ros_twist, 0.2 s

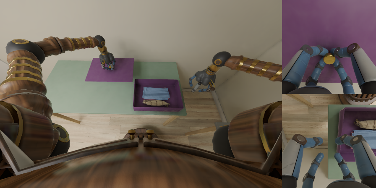R 507 -454 1056, -5 0 -100, 72 70 -4, 56, tips 0 -38 179, 38 0 179, 0 38 179, -38 0 179. L 787 307 989, 0 -2 -100, -70 72 -2, 16, tips 0 19 174, 17 0 174, 0 -17 173, -18 0 174. Base. Head 0 62. Camera 102 -1 1717, 46 0 -89, 0 -100 0

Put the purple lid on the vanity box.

right_twist: {linear: {x: 0.000, y: 0.000, z: 0.000}, angular: {x: 0.00, y: 0.00, z: 0.00}}
right_gripper: {position: 0.056}
right_thumb: {thumb_x: 0.000, thumb_y: 0.000, thumb_z: 0.000}
right_index: {index_x: 0.000, index_y: 0.000, index_z: 0.000}
right_middle: {middle_x: 0.000, middle_y: 0.000, middle_z: 0.000}
right_ring: {ring_x: 0.000, ring_y: 0.000, ring_z: 0.000}
left_twist: {linear: {x: -0.052, y: -0.119, z: 0.015}, angular: {x: 0.00, y: 0.00, z: 0.00}}
left_gripper: {position: 0.002}
left_thumb: {thumb_x: 0.000, thumb_y: 0.000, thumb_z: 0.000}
left_index: {index_x: 0.000, index_y: 0.000, index_z: 0.000}
left_middle: {middle_x: 0.000, middle_y: 0.000, middle_z: 0.000}
left_ring: {ring_x: 0.000, ring_y: 0.000, ring_z: 0.000}
cmd_vel: {linear: {x: 0.000, y: 0.000}, angular: {z: 0.00}}
head: {pan: 0.00, tilt: 0.00}
